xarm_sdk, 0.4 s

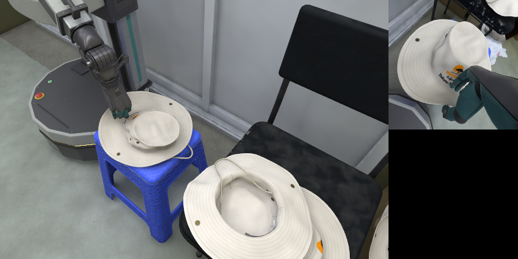R 117 442 511, -8 -49 -87, 16 86 -49, 43, tips 15 17 122, 21 74 123, 4 76 122, -12 73 120, -28 76 107. Camera 514 1105 1278, -49 -38 -78, -61 79 0
arm.set_servo_cartesian([117.5, 442.3, 511.1, -150.4, 0.4, 169.8])
arm.set_gripper_position(395)
arm.move_thumb(15.5, 16.7, 121.8)
arm.move_index(21.0, 74.4, 122.6)
arm.move_middle(4.3, 75.6, 122.4)
arm.move_ring(-12.4, 72.8, 119.7)
arm.move_little(-27.9, 76.1, 107.5)

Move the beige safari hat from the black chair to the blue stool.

arm.set_servo_cartesian([117.6, 442.6, 525.4, -150.4, 0.4, 169.7])
arm.set_gripper_position(373)
arm.move_thumb(15.2, 19.2, 122.1)
arm.move_index(20.9, 75.4, 122.3)
arm.move_middle(4.2, 75.9, 122.8)
arm.move_ring(-12.2, 75.7, 119.5)
arm.move_little(-27.7, 76.2, 107.9)
